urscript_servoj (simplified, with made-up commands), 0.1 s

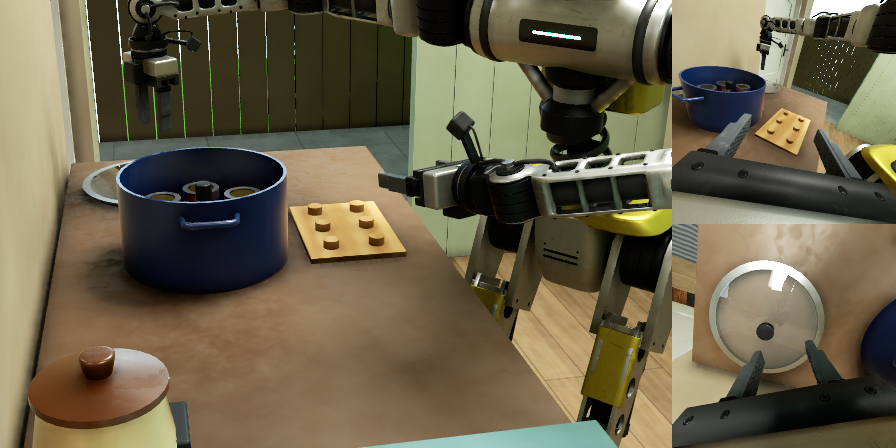R joints 78 98 -86 56 -84 85 148, 232 -723 140, 0 1 -100, 16 99 1, 57. L joints 79 31 -104 108 -8 29 -104, 304 -103 191, -34 -92 -18, -94 34 0, 88. Torso joints 415. Base. Camera 1369 592 637, -73 -57 -38, -62 79 0
right: servoj([1.3573, 1.7068, -1.4953, 0.9856, -1.4647, 1.4767, 2.5755])
right: rq_move(122)
left: servoj([1.3771, 0.5365, -1.8228, 1.8808, -0.1442, 0.5135, -1.8196])
left: rq_move(51)
set_torso([0.415])
set_base([0.000, 0.000, 0.0000])

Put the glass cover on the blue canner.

right: servoj([1.2744, 1.6096, -1.6234, 0.7560, -1.3017, 1.3478, 2.6062])
left: servoj([1.3765, 0.5366, -1.8225, 1.8802, -0.1442, 0.5147, -1.8202])
set_base([0.000, 0.000, -0.0002])
